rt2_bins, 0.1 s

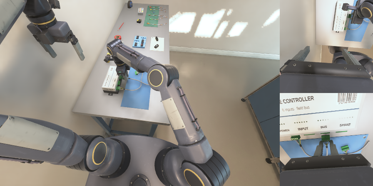R 529 165 894, 0 -15 -99, 100 0 0, 21. L 375 346 1173, 0 0 -100, 0 -100 0, 110. Camera 42 11 1473, 54 7 -84, 13 -99 0

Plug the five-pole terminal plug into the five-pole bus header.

0 128 129 128 126 128 128 255 128 128 128 128 128 128 0
